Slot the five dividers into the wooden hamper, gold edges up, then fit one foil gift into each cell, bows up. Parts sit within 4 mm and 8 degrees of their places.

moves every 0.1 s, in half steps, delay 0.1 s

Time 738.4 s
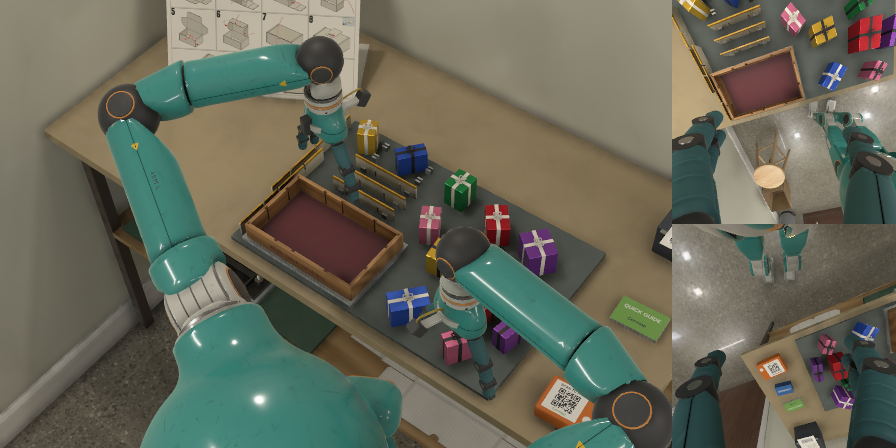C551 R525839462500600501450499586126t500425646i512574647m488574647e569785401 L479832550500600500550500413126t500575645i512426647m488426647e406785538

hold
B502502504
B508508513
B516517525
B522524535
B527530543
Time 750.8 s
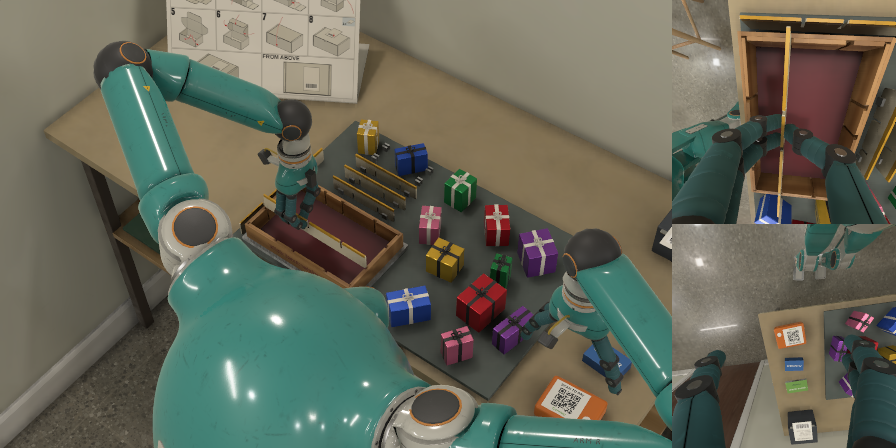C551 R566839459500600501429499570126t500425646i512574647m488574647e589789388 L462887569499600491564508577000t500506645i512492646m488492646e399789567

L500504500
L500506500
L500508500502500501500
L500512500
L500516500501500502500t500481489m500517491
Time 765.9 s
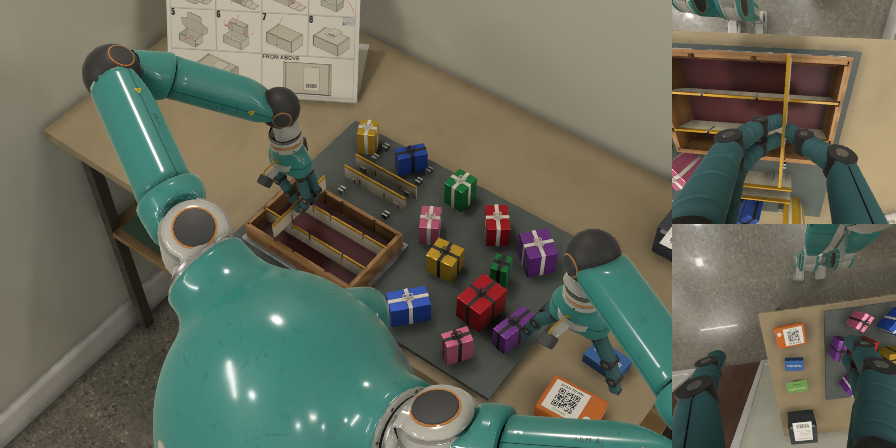C551 R566839459500600501429499570126t500425646i512574647m488574647e589788388 L461884578505600495423507563000t500507645i512493646m488493646e395788564

L501508502492498502500e516494506
L502506501494500502500i500517491e512498505
L500506500496500501500
L498510499
L500506500
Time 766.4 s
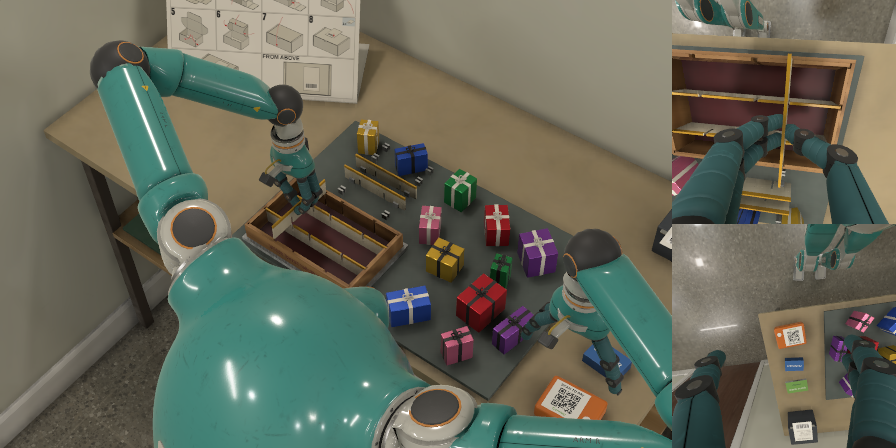C551 R566839459500600501429499570126t500425646i512574647m488574647e589788388 L461886578504599489422510562000t500507645i512494646m488493646e398788566

L502504501
L500506500502500499500
L499508498503500497500
L498512499503500497500
L498518499503500497500
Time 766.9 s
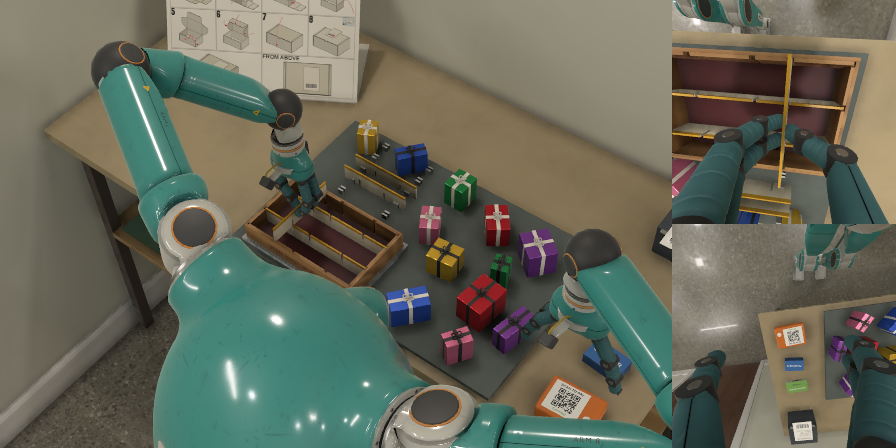C551 R566839459500600501429499570126t500425646i512574647m488574647e589788388 L461888578505599491422510562000t500507645i512494646m488493646e398788566

L499524498
L500526500
L500526500
L500522500
L500516500
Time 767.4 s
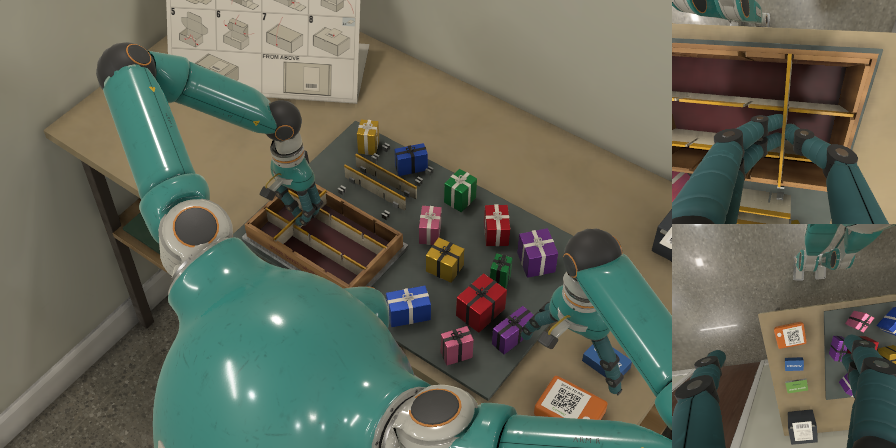C551 R566839459500600501429499570126t500425646i512574647m488574647e589788388 L461895578506600492422510562000t500507645i512494646m488493646e400790567

L500510500
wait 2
Lt500485493i500513494m500512495
L500500500t500495498i500504498m500504498
Lt500501500i500499500m500499500
L500496500t500502500i500498500m500498500
L503476503t500503500i500497500m500497500
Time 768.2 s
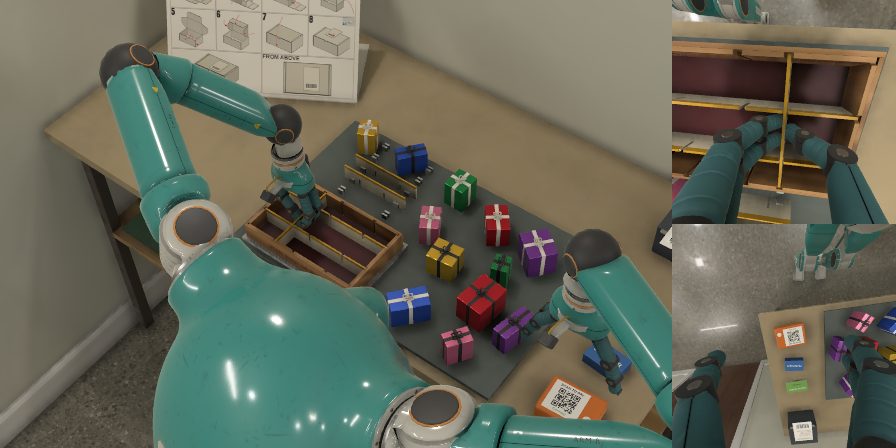C551 R566839459500600501429499570126t500425646i512574647m488574647e589788388 L461896578506600492422509562000t500508645i512492646m488492646e401791568

L512456507500506500500t500504500i500496500m500496500
L535460521502532499500t500507500i500493500m500494500
L557478534503560497500
L563492539503574497500e562502522
L555498534504578499500e564504520
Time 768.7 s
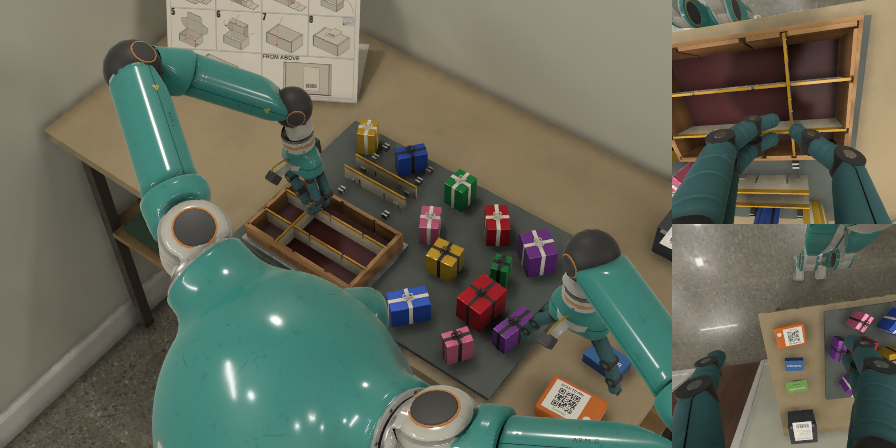C551 R566839459500600501429499570126t500425646i512574647m488574647e589788388 L468889582505600492439509579013t500516645i512486646m488486646e405789569

L550500530506580498500e556508516
L547500528506580498500
L547500528506580498500m500499500
L550502530508580500500
L553502533508580500500
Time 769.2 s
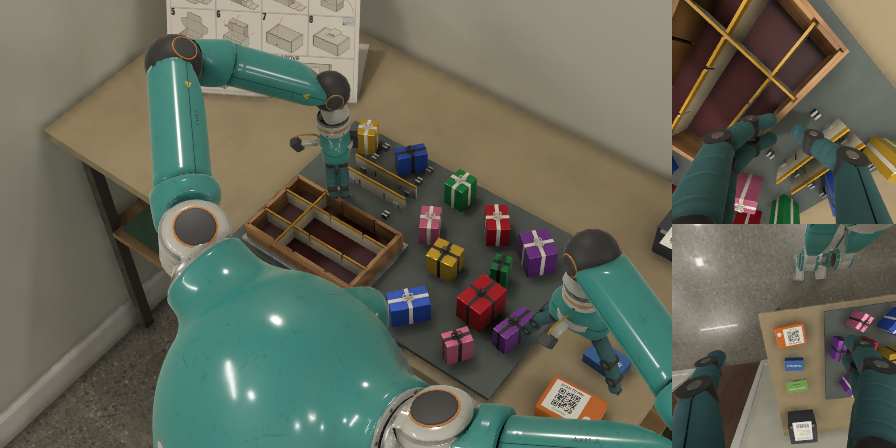C551 R566839459500600501429499570126t500425646i512574647m488574647e588788388 L481888590502600494508506599016t500517645i512484646m488485646e420792573

L555504534508576500500
L552510529506558500500
L544512523504536499500
L525508514502518499500
L508502506
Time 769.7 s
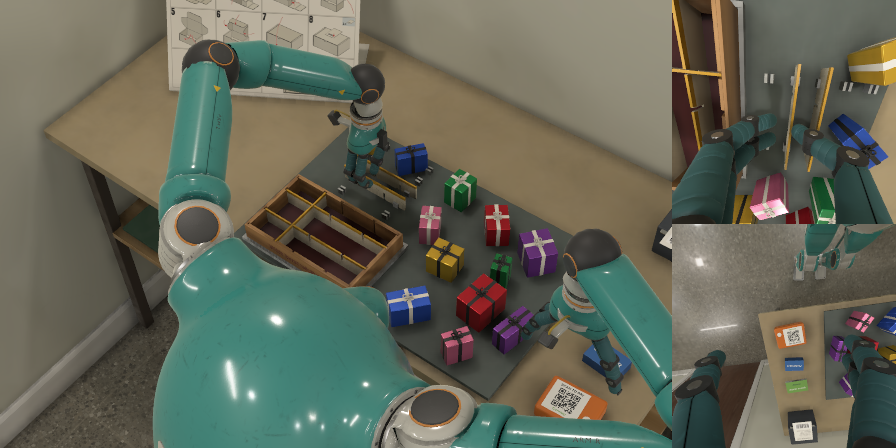C551 R566839459500600501429499570126t500425646i512574647m488574647e589788388 L495890598500600499562501579016t500517645i512484646m488484646e433798575

L500500500502500499500
L498500501
L498502501
L498514501
L500528500e509508502
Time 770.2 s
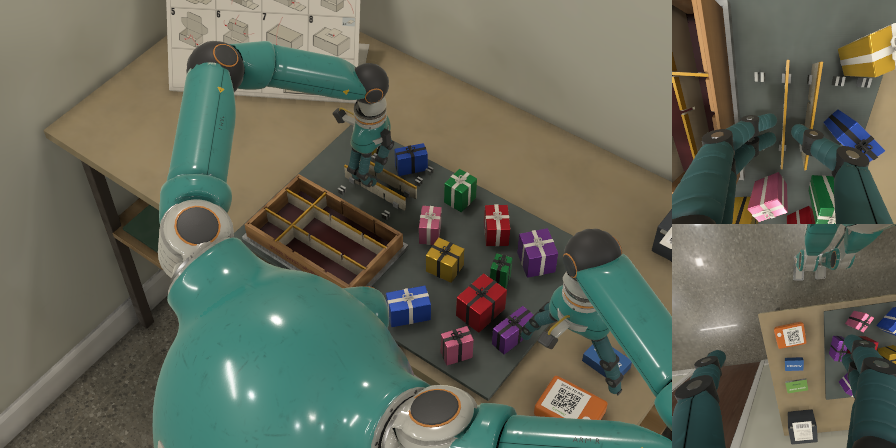C551 R566839459500600501429499570126t500425646i512574647m488574647e588788388 L496890599500600500564500577016t500517645i512484646m488484646e434798575

L500532500
L500528500
L500516500
hold
hold
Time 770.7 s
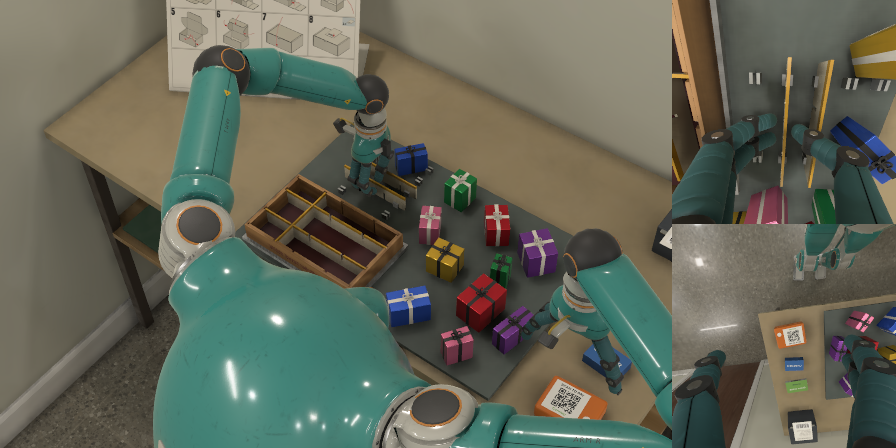C551 R566839459500600501429499570126t500425646i512574647m488574647e589789388 L496897599500600500564500577016t500517645i512484646m488484646e436801575

Lt500497500i500504500m500503500
Lt500496500i500505500m500504500
Lt500496500m500504500
Lt500496500i500505500m500504500
Lt500496500i500505500m500504500
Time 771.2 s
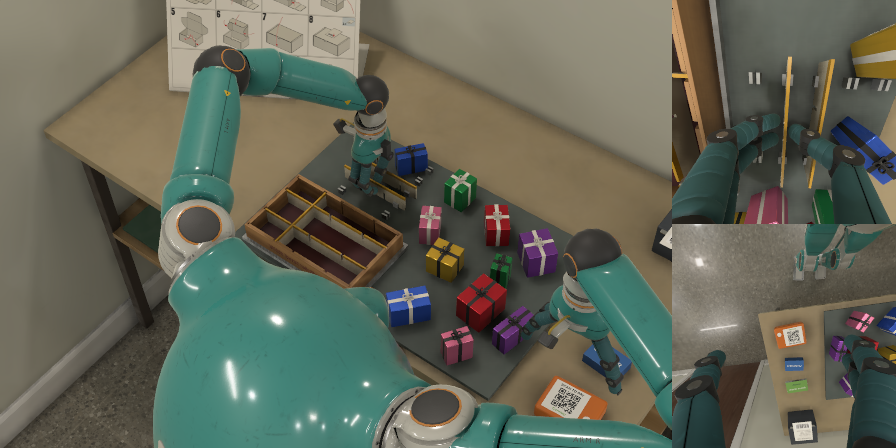C551 R566839459500600501429499570126t500425646i512574647m488574647e589789388 L496897599500600500564500577008t500513645i512488647m488487646e436801575

Lt500496500i500505500m500504500
Lt500496500i500505500m500504500
Lt500498500i500502500m500505500
Lt500501500i500500499m500505500
Lt500492497i500507497m500505498
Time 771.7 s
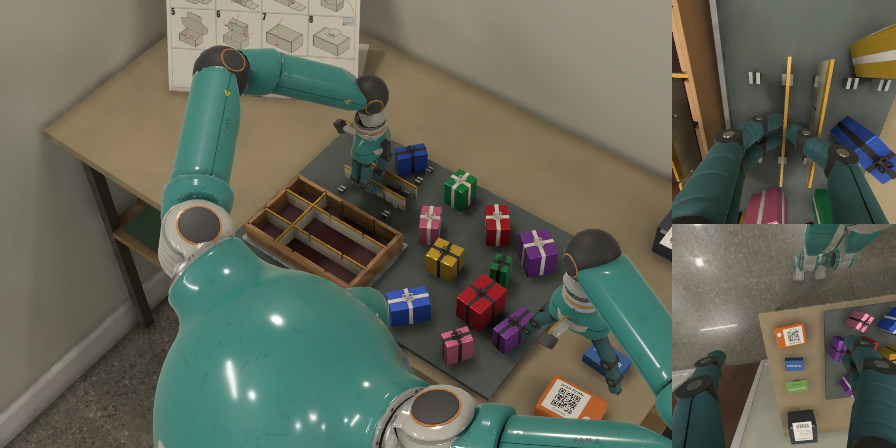C551 R566839459500600501429499570126t500425646i512574647m488574647e589789388 L496897599500600500564500577000t500510646i512492647m488492647e436801575

Lt500484492i500513494m500510495
Lt500477488i500517492m500514492
L500496500t500479488
L500474500t500479488i500517492m500515492
L497448497500504500500
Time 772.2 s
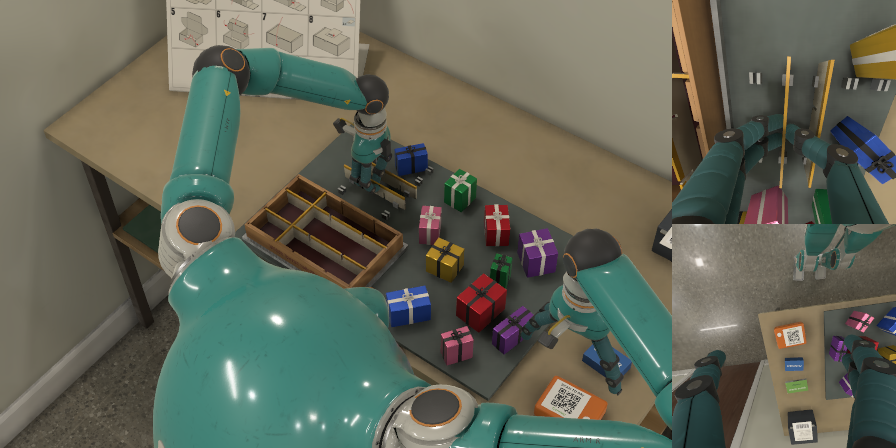C551 R566839459500600501429499570126t500425646i512574647m488574647e589789388 L496896599500600500564500577000t500508645i512494646m488494646e436801575

L482434480500526500500
L467434463501552502500
L460452455501568504500
L458474454501576504500
L459490455499578504500e458482491
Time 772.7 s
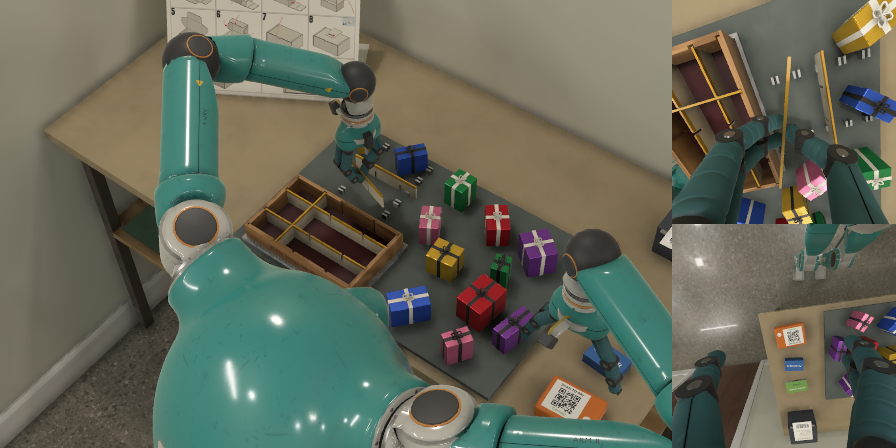C551 R566839459500600501429499570126t500425646i512574647m488574647e589788388 L489882591499600502589500546000t500508645i512494646m488494646e425792574

L459494455500578506500
L460498455500580506500
L458502454498580507500
L456502452497578505500
L455504450497576505500
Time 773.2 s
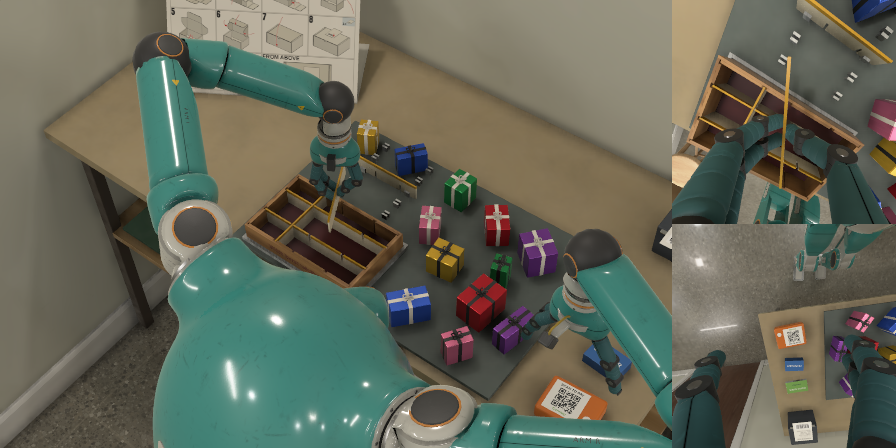C551 R566839459500600501429499570126t500425646i512574647m488574647e589788388 L477881579496600503596505474000t500508645i512494646m488494646e414789571

L461512457497562505500
L472518468499544504500e491500496
L485514483499522502500
L496506495
hold
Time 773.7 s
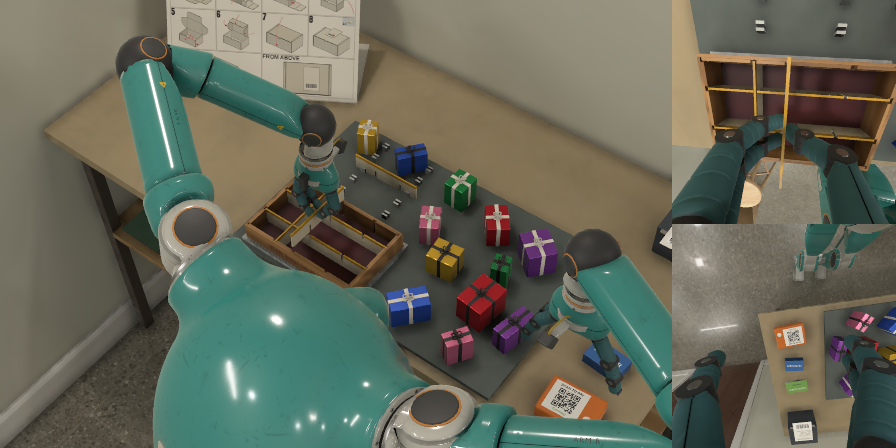C551 R566839459500600501429499570126t500425646i512574647m488574647e589789388 L470884571495600504577507437000t500508645i512494646m488494646e408789570

L500500500500500500500
L501500502
L499508502496498499500
L497514503493498498500
L497514503
L498510501498500501500
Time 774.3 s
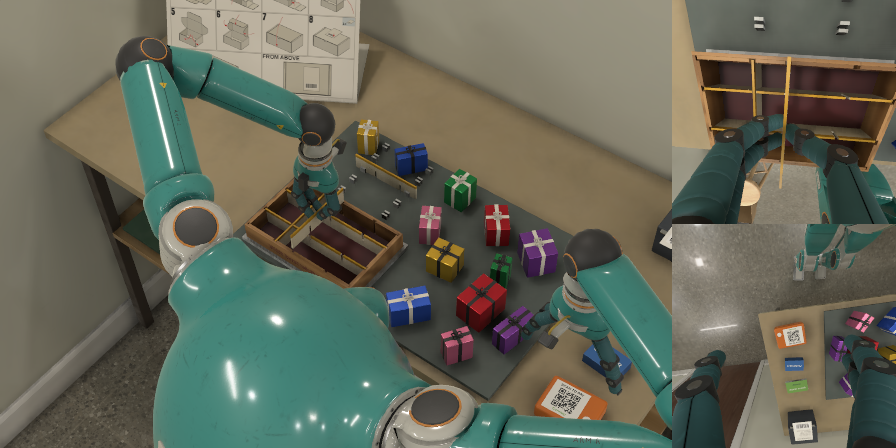C551 R566839459500600501429499570126t500425646i512574647m488574647e589788388 L469885571495600502577505437000t500508645i512494646m488494646e407790570

L500506500
L502504501
L500506500501500498500
L499510498
L498514499503500497500
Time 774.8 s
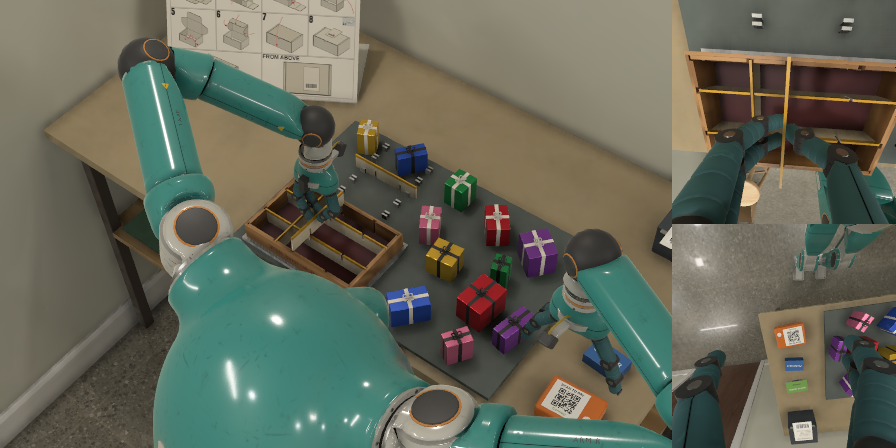C551 R566839459500600501429499570126t500425646i512574647m488574647e589788388 L469887571496600501577504437000t500508645i512494646m488494646e408790570

L499518498503500497500
L499522498
L500526500
L500526500
L500522500
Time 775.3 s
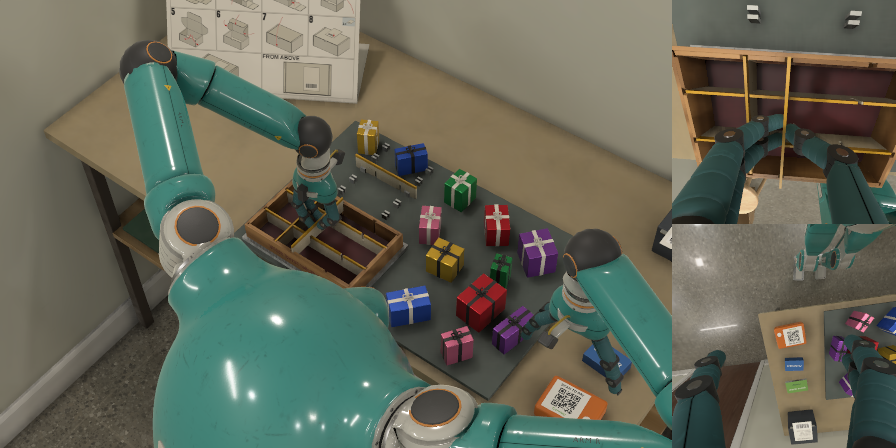C551 R566839459500600501429499570126t500425646i512574647m488574647e589788388 L469893571497600503578504437000t500508645i512494646m488494646e409793571

L500516500
L500510500
L500504500
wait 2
Lt500490495i500509496m500508496
Lt500501500i500501500m500501500
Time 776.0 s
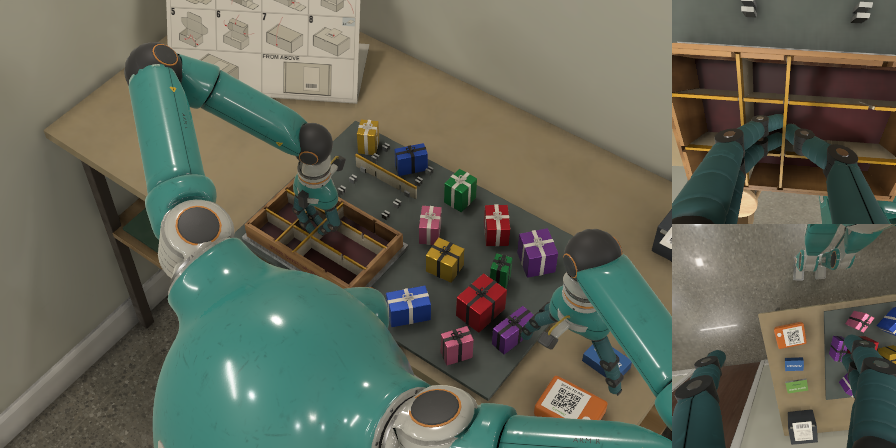C551 R566839459500600501429499570126t500425646i512574647m488574647e589788388 L469896571497600503578504437000t500508645i512494646m488494646e410794572

L498500501t500502500i500499500m500499500
L500496500t500502500i500497500m500497500
L501476504t500503500i500496500m500496500
L508456512502494499500t500506500i500491500m500493500
L522460542502470499500t500506500i500493500e508480498
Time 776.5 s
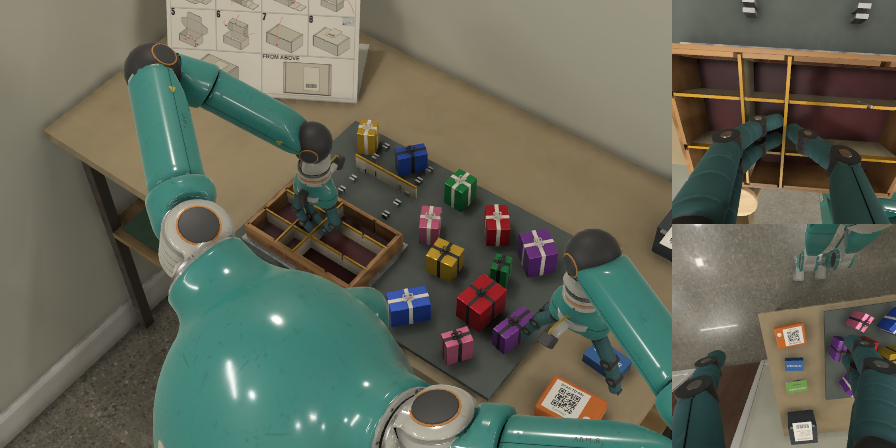C551 R566839459500600501429499570126t500425646i512574647m488574647e589789388 L469894571497600503578504437003t500511645i512491647m488491646e409794571

L536478569500444500500m500495500
L542492576499428498500
L538498570501422498500
L534500563501420498500
L533500559501420498500e541506507
